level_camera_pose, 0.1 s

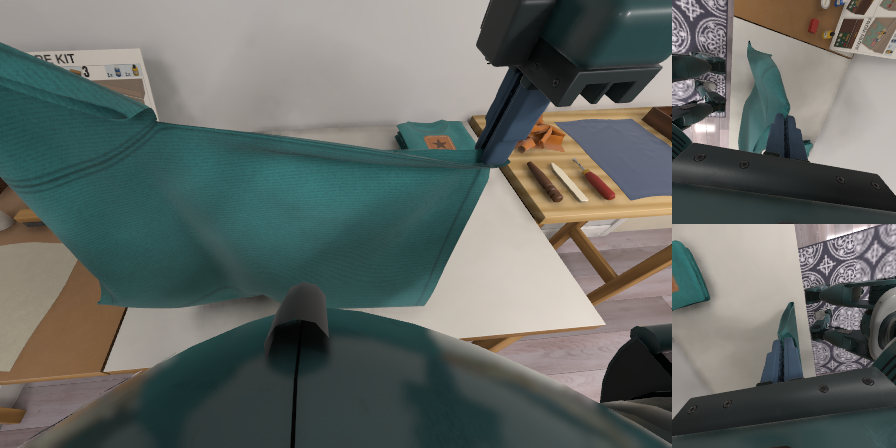R 143 153 212, 1 100 5, 9 5 -99, 4. L -220 53 178, -4 93 37, -8 -37 93, 3. Base. Head -6 52. Camera 1297, 0 78 62, 100 0 0
R536538303501600505509505401004 L445513294496593537492463593003 B500500500 E500500

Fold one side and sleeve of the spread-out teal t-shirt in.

R536531302500599511509511401000 L445506294496591542492458590000
